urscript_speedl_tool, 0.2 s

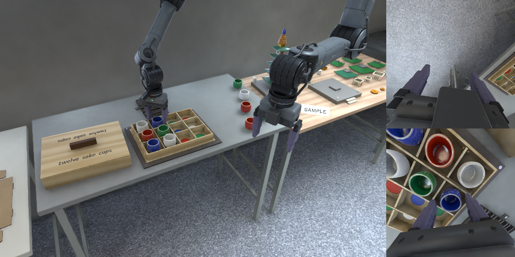R -161 705 998, 0 100 0, -95 0 32, 66. L 224 502 607, 0 100 0, -78 0 62, 94. Base. Camera 770, 0 61 79, 100 0 0

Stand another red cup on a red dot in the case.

speedl(in_tool([-0.027, -0.081, -0.087, 0.00, 0.00, 0.00]), a=5) # right
rq_move(76) # right
speedl(in_tool([0.000, 0.000, 0.000, 0.00, 0.00, 0.00]), a=5) # left
rq_move(0) # left
set_base([0.000, 0.000, 0.00])
